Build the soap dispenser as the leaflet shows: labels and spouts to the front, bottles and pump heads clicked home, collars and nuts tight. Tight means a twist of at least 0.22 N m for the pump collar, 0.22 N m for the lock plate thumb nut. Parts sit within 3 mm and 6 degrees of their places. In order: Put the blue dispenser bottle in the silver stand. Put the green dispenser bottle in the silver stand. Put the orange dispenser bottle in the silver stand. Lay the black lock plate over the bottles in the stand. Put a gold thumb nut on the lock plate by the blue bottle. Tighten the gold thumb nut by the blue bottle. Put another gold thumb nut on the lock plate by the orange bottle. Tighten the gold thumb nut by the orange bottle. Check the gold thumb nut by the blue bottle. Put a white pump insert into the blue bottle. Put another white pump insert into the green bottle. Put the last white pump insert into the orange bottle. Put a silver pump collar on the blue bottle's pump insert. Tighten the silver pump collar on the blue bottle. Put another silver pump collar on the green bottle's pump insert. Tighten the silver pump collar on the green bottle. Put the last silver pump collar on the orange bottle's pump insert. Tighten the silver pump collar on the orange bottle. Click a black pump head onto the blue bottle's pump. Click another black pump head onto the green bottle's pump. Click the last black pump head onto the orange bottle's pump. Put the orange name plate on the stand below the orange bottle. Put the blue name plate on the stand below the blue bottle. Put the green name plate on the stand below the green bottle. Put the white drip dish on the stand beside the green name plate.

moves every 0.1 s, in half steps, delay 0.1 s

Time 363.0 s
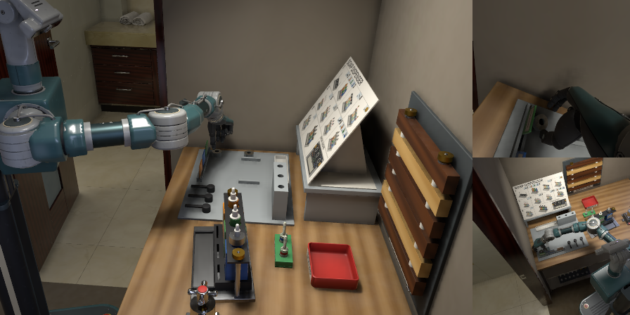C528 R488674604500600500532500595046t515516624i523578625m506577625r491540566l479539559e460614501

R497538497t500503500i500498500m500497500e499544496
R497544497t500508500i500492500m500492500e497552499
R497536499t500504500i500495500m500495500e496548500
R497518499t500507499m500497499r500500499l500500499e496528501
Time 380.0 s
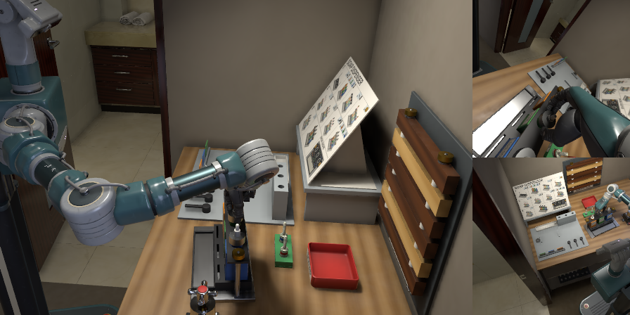C528 R504651463499600501475499597033t515521625i524569625m506569625r490540566l478540559e438617416

R496498501497508499500t501515497i499495499m500496498r500501498l501500498e496490495
R498498501498546501500t502523494i499492498m499492497r500500497
R496498501498588501500t502522494m499491497l501500497
R494498502500606500500t502523493i499489497m499489496r500500497
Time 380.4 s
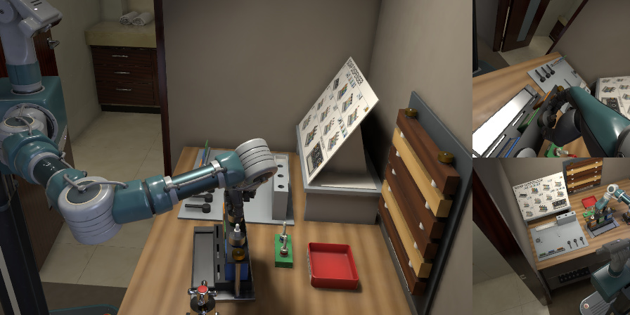C528 R504651463499600500487500599029t515524624i524567625m506568625r490540564l479540558e435616413

R494498502500608500500t503522494r500500497l500500498
R495498504500602500500i498489497l500500498
R495498504500594500500t505522494r500500497l500501498
R496498501499590498500
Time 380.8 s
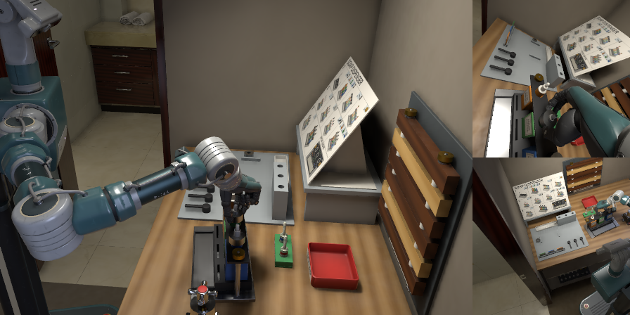C528 R504651463498600500567501574028t513524624i524566625m505568624r491540560l479540555e419615402

R496498501499590498500r500501497l500501498
R497498503498592501500e510492503
R497498503499598503500
R497498503499604503500t503519495i499491498m500491497r499501499l500500499
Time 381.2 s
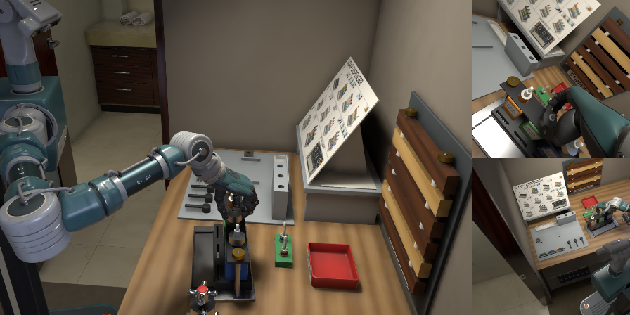C528 R504651463499600501599501516028t515525624i524567625m505568624r491541557l479541552e420613402

R497498503498608501500t501508498i499496499m500496499
R497498503498608501500t500499500i500501500m500499500r500500501l500500501e576496553
R497498503498576501500t500499500m500501500l500500501
R497498503496532501500t500498500i500501500m500501500
